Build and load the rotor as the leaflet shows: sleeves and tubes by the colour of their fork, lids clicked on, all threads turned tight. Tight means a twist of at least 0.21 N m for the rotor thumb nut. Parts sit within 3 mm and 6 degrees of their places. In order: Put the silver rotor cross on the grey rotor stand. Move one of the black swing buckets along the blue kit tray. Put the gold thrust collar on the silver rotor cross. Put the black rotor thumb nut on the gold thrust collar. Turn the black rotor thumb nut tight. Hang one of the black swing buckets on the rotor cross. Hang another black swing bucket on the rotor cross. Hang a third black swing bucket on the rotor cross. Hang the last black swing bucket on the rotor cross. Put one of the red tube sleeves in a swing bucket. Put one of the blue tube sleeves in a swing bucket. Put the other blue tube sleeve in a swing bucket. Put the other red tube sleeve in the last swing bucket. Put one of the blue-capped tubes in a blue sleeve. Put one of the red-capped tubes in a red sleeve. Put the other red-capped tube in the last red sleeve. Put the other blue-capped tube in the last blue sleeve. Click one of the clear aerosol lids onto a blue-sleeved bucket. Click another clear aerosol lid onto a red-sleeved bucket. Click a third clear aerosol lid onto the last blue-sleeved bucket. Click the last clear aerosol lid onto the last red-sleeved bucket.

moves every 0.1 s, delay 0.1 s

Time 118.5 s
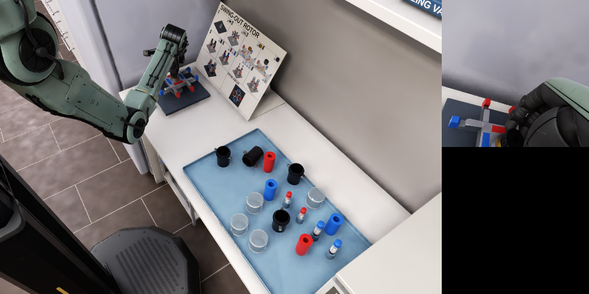C552 R452708510500600500498500600021t519537648i532578650m507577649r487550569e429668401

R500500501500531499500
R500500501500531499500t506529489r500502499
R500500502500531499500
R501500502500532500500
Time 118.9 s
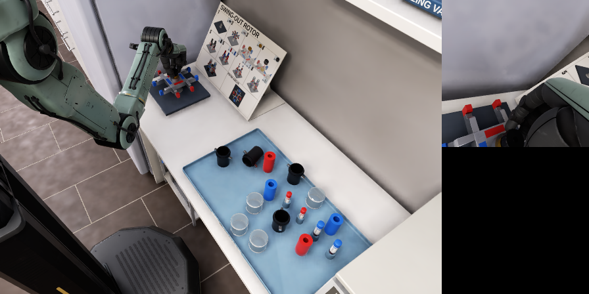C552 R451708510500600500538500592021t518537648i532577649m508578649r487551568e425669398

R501500501500532500500
R501500501499532499500t510530489
R502500501499533499500
R502500501499535500500
